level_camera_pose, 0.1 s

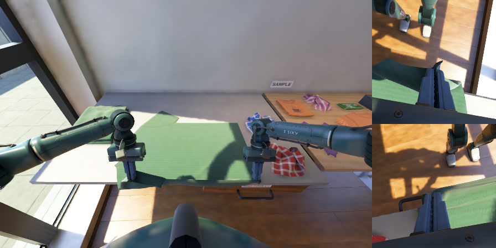R 291 548 299, 0 86 -50, -100 0 0, 2. L -197 477 262, 1 92 -38, -100 1 -1, 3. Base. Head 0 41. Camera 1420, 0 66 75, 100 0 0
R573637325500586450400500500002 L451619316501592462400501499003 B500500500 E500500

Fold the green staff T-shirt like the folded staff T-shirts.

R572637327500585448400500500000 L450618323501592461400501499000
